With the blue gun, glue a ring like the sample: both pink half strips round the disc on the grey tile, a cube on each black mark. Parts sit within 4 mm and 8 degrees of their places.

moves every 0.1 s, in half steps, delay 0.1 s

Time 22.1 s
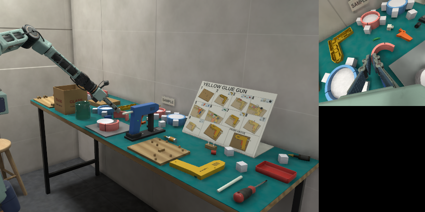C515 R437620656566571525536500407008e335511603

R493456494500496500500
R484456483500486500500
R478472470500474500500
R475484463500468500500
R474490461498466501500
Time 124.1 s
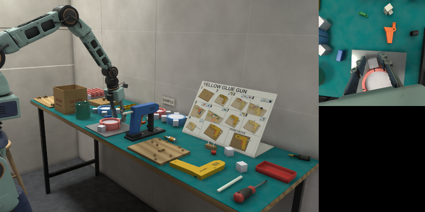C515 R445620624513596524587500451046e397486564

R503436492e470456496
R507426486501502497504e469448485
R521422469503506497500e478444470
R534426452505510496507e488444457
R542426442506512493500
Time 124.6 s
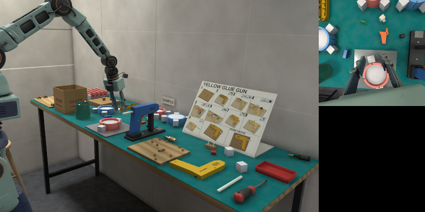C515 R448602619516595525586499449052e390472557

R543432440506512493500
R546438436506512493500
R548446431506512493505
R553456427506514493500
R554466424506514493503
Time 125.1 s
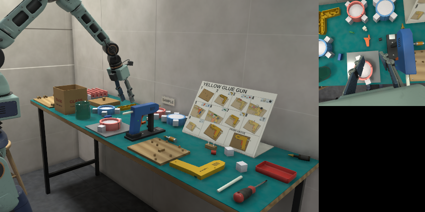C515 R461584601526592529579497439058e389460543

R555476421506512493500
R557484421506512493500
R557492421506512493500
R560496417506512493505e530502434
R559500415506510493500e533506431
